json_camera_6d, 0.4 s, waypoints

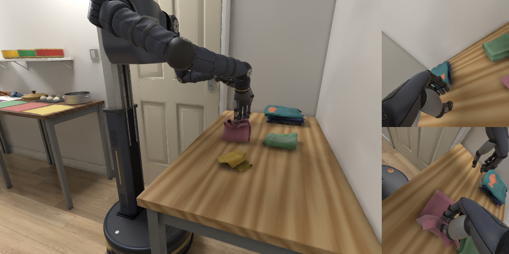R 203 -26 941, -9 100 -1, 29 4 96, 4, tips 17 39 124, 21 58 125, 4 57 125, -12 53 122, -27 55 109. L 295 -131 1154, 23 93 28, -96 16 23, 23, tips 15 -28 124, 21 -66 125, 4 -66 125, -12 -67 121, -27 -69 109. Base. Camera 1172, -2 -95 -32
{"right": {"position": [0.203, -0.026, 0.941], "rotation": [-0.952, -0.087, 0.294, 0.292, 0.037, 0.956], "gripper": 0.004, "thumb": [0.017, 0.039, 0.124], "index": [0.021, 0.058, 0.125], "middle": [0.004, 0.057, 0.125], "ring": [-0.012, 0.053, 0.122], "little": [-0.027, 0.055, 0.109]}, "left": {"position": [0.295, -0.131, 1.154], "rotation": [-0.164, 0.322, -0.932, -0.960, 0.163, 0.225], "gripper": 0.023, "thumb": [0.015, -0.028, 0.124], "index": [0.021, -0.066, 0.125], "middle": [0.004, -0.066, 0.125], "ring": [-0.012, -0.067, 0.121], "little": [-0.027, -0.069, 0.109]}, "base": [0.000, 0.000, 0.000]}

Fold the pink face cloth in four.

{"right": {"position": [0.211, -0.028, 0.970], "rotation": [-0.951, -0.084, 0.296, 0.286, 0.115, 0.951], "gripper": 0.000, "thumb": [0.017, 0.051, 0.120], "index": [0.021, 0.051, 0.123], "middle": [0.004, 0.054, 0.124], "ring": [-0.012, 0.052, 0.122], "little": [-0.027, 0.055, 0.109]}, "left": {"position": [0.295, -0.131, 1.153], "rotation": [-0.164, 0.322, -0.932, -0.960, 0.164, 0.226], "gripper": 0.023, "thumb": [0.015, -0.028, 0.124], "index": [0.021, -0.065, 0.125], "middle": [0.004, -0.066, 0.125], "ring": [-0.012, -0.067, 0.121], "little": [-0.027, -0.069, 0.109]}, "base": [0.000, 0.000, -0.001]}
